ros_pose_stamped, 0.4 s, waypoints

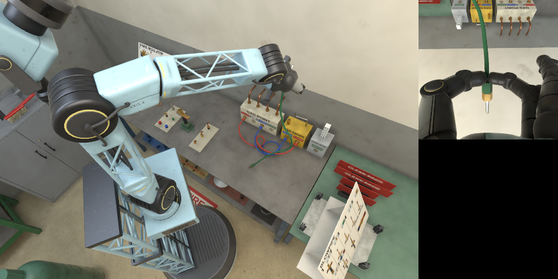R 665 147 674, 48 36 -80, -54 84 6, 1, tips 0 -15 157, 30 95 176, 0 10 160, -30 108 170. Base. Camera 278 -404 1344, 6 55 -84, 94 -32 -15
pose: {position: {x: 0.6655, y: 0.1472, z: 0.6745}, orientation: {x: -0.257, y: 0.913, z: 0.115, w: 0.295}}
gripper: {position: 0.0014}
thumb: {thumb_x: 0.0000, thumb_y: -0.0151, thumb_z: 0.1568}
index: {index_x: 0.0303, index_y: 0.0948, index_z: 0.1764}
middle: {middle_x: 0.0000, middle_y: 0.0096, middle_z: 0.1598}
ring: {ring_x: -0.0303, ring_y: 0.1079, ring_z: 0.1703}
base: {forward: 0.0000, left: 0.0000, turn_left: 0.000}

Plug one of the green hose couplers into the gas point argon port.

pose: {position: {x: 0.6478, y: 0.1670, z: 0.7086}, orientation: {x: -0.197, y: 0.923, z: 0.094, w: 0.317}}
gripper: {position: 0.0000}
thumb: {thumb_x: 0.0000, thumb_y: 0.0039, thumb_z: 0.1438}
index: {index_x: 0.0303, index_y: 0.0945, index_z: 0.1766}
middle: {middle_x: 0.0000, middle_y: -0.0224, middle_z: 0.1347}
ring: {ring_x: -0.0303, ring_y: 0.1075, ring_z: 0.1709}
base: {forward: 0.0001, left: 0.0000, turn_left: 0.000}
